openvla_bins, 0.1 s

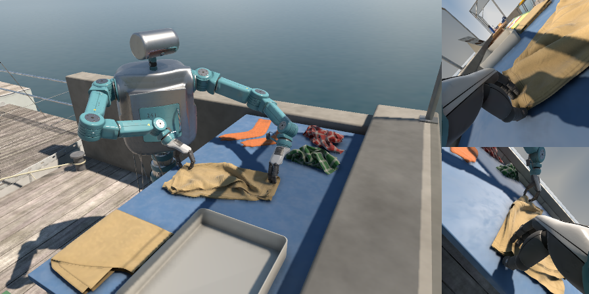R -161 86 1454, 11 90 42, 92 6 -38, 35, tips 15 18 124, 21 68 126, 4 68 126. L 227 132 1339, -2 93 37, 42 -32 85, 33, tips 15 -22 124, 21 -70 126, 4 -69 125. Base. Camera 752, -3 -89 -46

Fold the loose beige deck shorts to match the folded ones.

128 128 128 128 128 128 65 128 128 128 128 127 128 128 127 128 128 128 128 128 128 128 38 128 127 128 128 129 127 128 129 128 128 128 128
